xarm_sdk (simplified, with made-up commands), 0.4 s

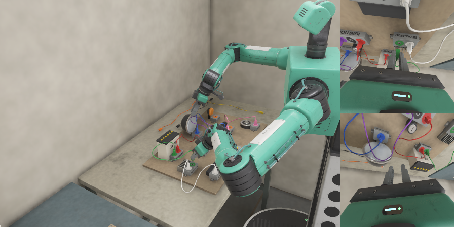R 580 -34 1041, 43 12 -90, -27 96 0, 22. L 514 202 938, 57 -23 -79, 37 93 0, 11. Base. Camera 218 1276 1740, 31 -83 -46, -94 -32 -6
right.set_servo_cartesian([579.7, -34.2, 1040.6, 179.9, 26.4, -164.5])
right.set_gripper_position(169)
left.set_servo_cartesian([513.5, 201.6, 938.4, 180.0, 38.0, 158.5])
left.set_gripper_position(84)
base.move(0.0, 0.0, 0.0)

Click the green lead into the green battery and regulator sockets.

right.set_servo_cartesian([579.9, -34.2, 1040.5, 179.9, 26.5, -164.5])
left.set_servo_cartesian([510.9, 204.8, 933.2, 180.0, 38.0, 158.4])
left.set_gripper_position(0)
base.move(0.0, -0.1, 0.0)
